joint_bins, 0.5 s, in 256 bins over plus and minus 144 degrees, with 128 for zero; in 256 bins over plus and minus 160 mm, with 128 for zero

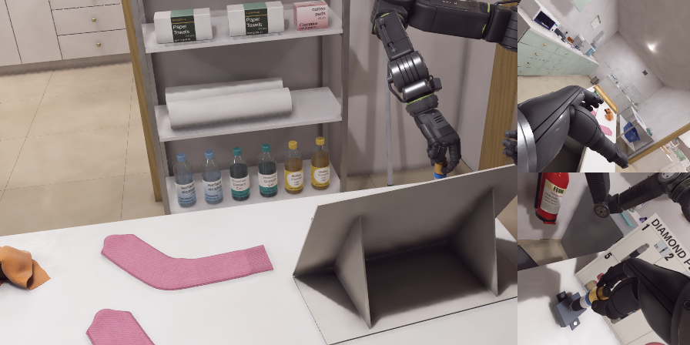R joints 105 35 -107 105 123 -50 -43, 442 -20 969, 0 -2 -100, -16 99 -2, 19, tips 13 24 104, 20 56 105, 6 55 105, -8 33 51, -18 33 46. L joints 24 37 14 127 66 -62 89, 509 233 1183, 38 -92 0, -92 -38 5, 81, tips 13 10 103, 18 -89 104, 3 -89 105, -11 -90 102, -24 -88 86. Torso joints 679. Camera 1203 842 1613, -33 -80 -50, -91 41 -6

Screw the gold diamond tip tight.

139 124 118 141 84 129 209 10 128 130 128 128 127 128 128 128 128 128 128 126 128 128 127 128 128 128 128 128 128 128 255 128 128 128 128 128 128 128 128 128 128 128 128 128 128 128 128
